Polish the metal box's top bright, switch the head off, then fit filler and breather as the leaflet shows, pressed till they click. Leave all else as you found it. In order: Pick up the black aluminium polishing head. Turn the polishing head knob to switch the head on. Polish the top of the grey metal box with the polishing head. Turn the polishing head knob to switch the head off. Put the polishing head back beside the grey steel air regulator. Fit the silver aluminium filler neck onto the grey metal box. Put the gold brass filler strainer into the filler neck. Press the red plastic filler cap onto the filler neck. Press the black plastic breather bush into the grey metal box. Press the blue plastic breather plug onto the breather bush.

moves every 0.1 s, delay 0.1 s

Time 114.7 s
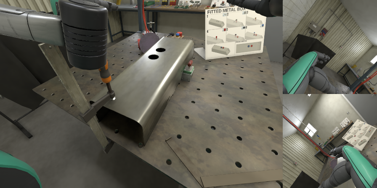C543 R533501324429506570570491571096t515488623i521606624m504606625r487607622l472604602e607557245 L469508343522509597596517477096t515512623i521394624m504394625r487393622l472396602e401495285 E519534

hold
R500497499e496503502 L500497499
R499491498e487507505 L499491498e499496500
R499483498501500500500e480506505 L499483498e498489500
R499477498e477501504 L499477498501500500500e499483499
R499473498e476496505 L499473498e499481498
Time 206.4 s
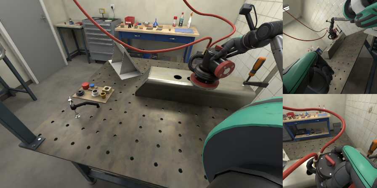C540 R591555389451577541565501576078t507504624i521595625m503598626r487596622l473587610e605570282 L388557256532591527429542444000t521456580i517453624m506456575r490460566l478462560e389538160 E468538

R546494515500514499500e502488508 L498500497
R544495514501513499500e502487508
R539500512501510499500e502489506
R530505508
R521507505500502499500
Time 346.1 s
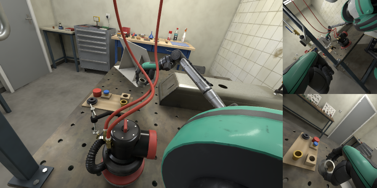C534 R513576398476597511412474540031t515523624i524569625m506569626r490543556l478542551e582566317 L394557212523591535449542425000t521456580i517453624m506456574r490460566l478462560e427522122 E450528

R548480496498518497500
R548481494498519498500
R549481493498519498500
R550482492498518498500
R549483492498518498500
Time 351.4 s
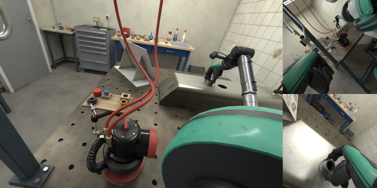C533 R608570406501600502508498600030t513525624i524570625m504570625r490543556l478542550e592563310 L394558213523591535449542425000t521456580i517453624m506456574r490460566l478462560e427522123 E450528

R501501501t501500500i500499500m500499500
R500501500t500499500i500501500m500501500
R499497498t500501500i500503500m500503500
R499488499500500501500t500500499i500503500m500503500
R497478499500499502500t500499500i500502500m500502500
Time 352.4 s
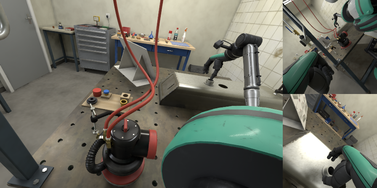C534 R598558401499600505493495600052t514514624i524580626m505582625r490541561l478540554e591562310 L394557212523591535449542425000t521456580i517453624m506456574r490460566l478462560e427522122 E450528

R454503485504480502500r500500502l501500504e500515490
R453506486504480502500r500500502
R453508486504480502500
R452511488503481502500r500499501
R451513490502480503500
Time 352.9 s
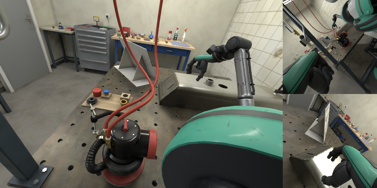C534 R573559394495599513459486590052t515513625i524581626m506580625r490541565l479539560e590571305 L394557212523591535449542425000t521456580i517453624m506456574r490460566l478462560e427522122 E450528

R450515492502480503500
R449517493502480503500
R448519494502480503500
R448520495502480503500
R448522496501481503500
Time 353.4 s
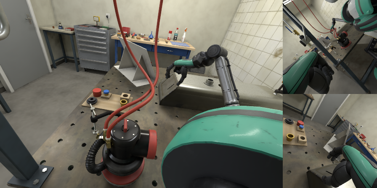C534 R547567390486598514431481570052t515513625i524581626m506580625r490540566l479539560e587576305 L394557212523591535449542425000t521456580i517453624m506456574r490460566l478462560e427522122 E450528

R448523497501481502500e495498507
R448522498501480502500
R449522497500480502500
R450521497500481501500
R451519496500481500500
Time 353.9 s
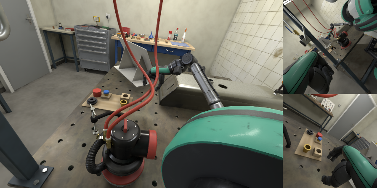C534 R519579388480598509411478541052t515513625i524581626m506580625r490540566l479539560e584575310 L394557212523591535449542425000t521456580i517453624m506456574r490460566l478462560e427522122 E450528

R455516495500480499500
R460514493500480498500
R467511492499481497500
R472508491499482495500
R478506490500482494500
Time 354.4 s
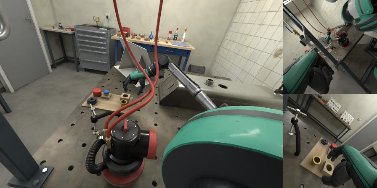C534 R497587384482598500402482507052t515513625i524581626m506580625r490540566l479539560e577566321 L394557212523591535449542425000t521456580i517453624m506456574r490460566l478462560e427522122 E450528

R482505490501482493500
R485504489501483493500
R487503489502484493500
R493502493502490495500
hold
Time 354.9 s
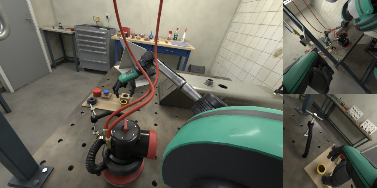C534 R488589379495600498403495475052t515513625i524581626m506580625r490540566l479539560e566563329 L394557212523591535449542425000t521456580i517453624m506456574r490460566l478462560e427522122 E450528

hold
hold
hold
R500512500500500499500
R501524500500500497500
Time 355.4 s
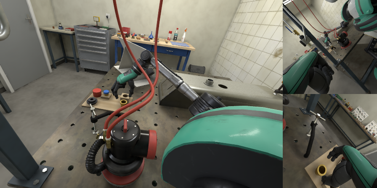C534 R487589378497600499404497472052t515513625i524581626m506580625r490540566l479539560e565563330 L394557212523591535449542425000t521456580i517453624m506456574r490460566l478462560e427522122 E450528

R501526499
R501519500
R500510500501500500500
R500503500
hold
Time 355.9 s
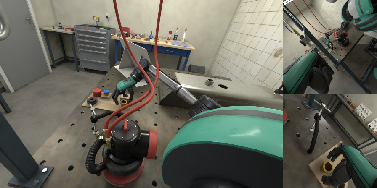C534 R487600378500600499404500472052t515513625i524581626m506580625r490540566l479539560e565565328 L394557212523591535449542425000t521456580i517453624m506456574r490460566l478462560e427522122 E450528

hold
Rt500502500i500497500m500497500
Rt500505500i500495500m500495500
Ri500495500m500495500
Rt500505500i500494500m501495500
Rt500505500i500494500m501495500
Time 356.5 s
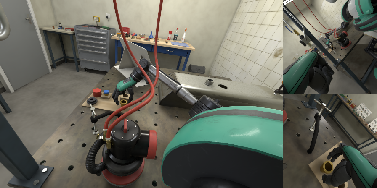C534 R487600378500600500404500472044t515517625i524576626m506576625r490540566l479539560e565565328 L394557212523591535449542425000t521456580i517453624m506456574r490460566l478462560e427522122 E450528

Rt500505500i500494500m500495500
Rt500505500i500494500m500495500
Rt500506500i500494500m500495500
Rt500502499i499498499m500499499
Rt501508498i499496499m500498499r500500499l500500499
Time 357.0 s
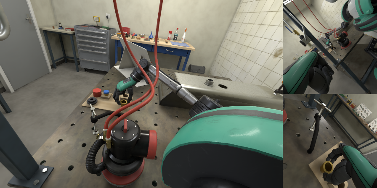C534 R487600378500600500404500472033t515522625i524569626m507569626r490540566l479539560e565565328 L394557212523591535449542425000t521456580i517453624m506456574r490460566l478462560e427522122 E450528

Rt502514497i499494498m500495498r500500497l500500497
Rt502517496i499492498m500493498
Rr500500497l501500497
Ri499491498r500500497
Rl501501498
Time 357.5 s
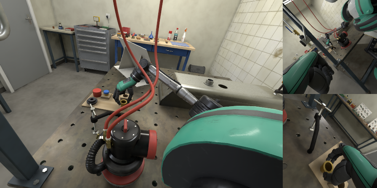C534 R487600378500600500404500472031t515523624i524569626m507569625r490540563l479539557e565565328 L394557212523591535449542425000t521456580i517453624m506456574r490460566l478462560e427522122 E450528

Rr500500497l500500498
hold
R500497500t501516496m499492497r500501497l500500498
R502487501500501501500t501517496i498490498l500501498
R506477503499504502500l500501498
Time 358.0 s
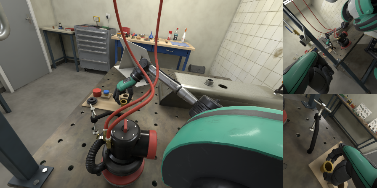C534 R487599378500600499404500472030t515524624i525569626m506569625r490540558l479540553e565565328 L394557212523591535449542425000t521456580i517453624m506456574r490460566l478462560e427522122 E450528

R513474507499509505500t502518496r499501499
R520476511499513508500
R523480514499515508500r500501499l500501499
R524484516499516507500
R526484517499517505500
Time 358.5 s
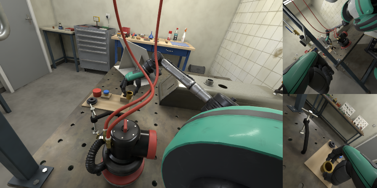C534 R496587384488599499401488493030t515524624i524568626m506569625r490542556l478541551e574560326 L394557212523591535449542425000t521456580i517453624m506456574r490460566l478462560e427522122 E450528

R530482516500518503500i498490497r499502499
R534478513500518501500
R538476509500518500500
R541474505500518499500
R542475502500518499500
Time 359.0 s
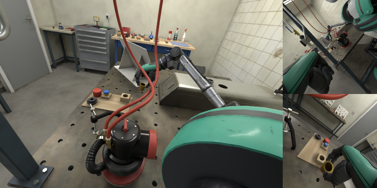C534 R513576391484599504405484525030t515523624i524568626m506568625r489543556l478542551e581564319 L394557212523591535449542425000t521456580i517453624m506456574r490460566l478462560e427522122 E450528

R543475499500518499500
R543475498500518499500
R543476499499518499500
R543478499499518499500
R542479500499518499500
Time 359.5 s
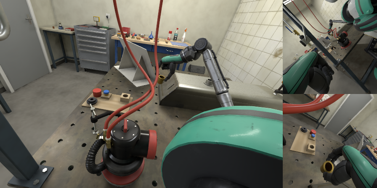C534 R536563391486599509418484555030t515523624i524568626m506568625r489543556l478542551e585569313 L394557212523591535449542425000t521456580i517453624m506456574r490460566l478462560e427522122 E450528

R541481500499518499500t501518495
R540483501499518499500
R539485503499518498500
R538487504499518498500
R538489505498518498500
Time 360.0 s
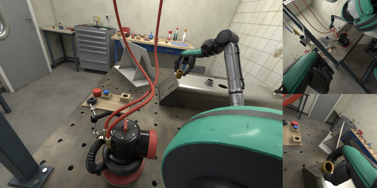C534 R558554391491599512441485579030t514524624i524568625m506569625r489543556l478542551e587569311 L394557212523591535449542425000t521456580i517453624m506456574r490460566l478462560e427522122 E450528

R537491506498518498500e506491500
R536492508498518498500
R537494509497518498500
R537496510497518499500
R538498511497518499500
